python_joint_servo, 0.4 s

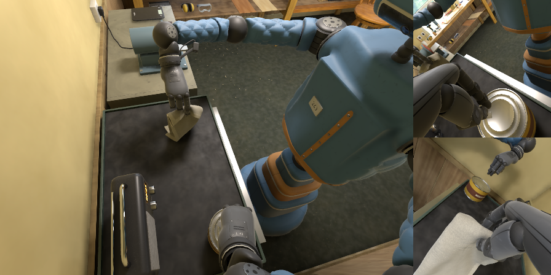R joints 88 29 -66 61 112 -82 -58, 593 -136 163, 0 12 -99, 0 99 12, 0, tips 17 49 121, 26 69 124, 6 45 63, -14 43 56. L joints 90 40 -70 65 117 -100 -79, 538 262 157, 0 1 -100, 34 94 0, 0, tips 13 -41 121, 24 -50 125, 6 -44 69, -13 -41 61. Torso joints 405. Camera 644 303 670, -17 -51 -84, -97 25 4
right.servo_j([1.537, 0.499, -1.160, 1.072, 1.961, -1.431, -1.006])
right.gripper.move(0.000)
right.move_thumb(0.017, 0.049, 0.121)
right.move_index(0.026, 0.069, 0.124)
right.move_middle(0.006, 0.045, 0.063)
right.move_ring(-0.014, 0.043, 0.056)
left.servo_j([1.569, 0.702, -1.215, 1.134, 2.040, -1.751, -1.374])
left.gripper.move(0.000)
left.move_thumb(0.013, -0.041, 0.121)
left.move_index(0.024, -0.050, 0.125)
left.move_middle(0.006, -0.044, 0.069)
left.move_ring(-0.013, -0.041, 0.061)
torso.move(0.405)

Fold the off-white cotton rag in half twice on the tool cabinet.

right.servo_j([1.587, 0.560, -1.071, 0.980, 2.033, -1.561, -1.072])
right.move_thumb(0.019, 0.060, 0.116)
right.move_index(0.024, 0.054, 0.120)
right.move_ring(-0.013, 0.043, 0.056)
left.move_thumb(0.014, -0.043, 0.121)
left.move_index(0.024, -0.049, 0.124)
left.move_middle(0.006, -0.044, 0.070)
left.move_ring(-0.013, -0.041, 0.062)
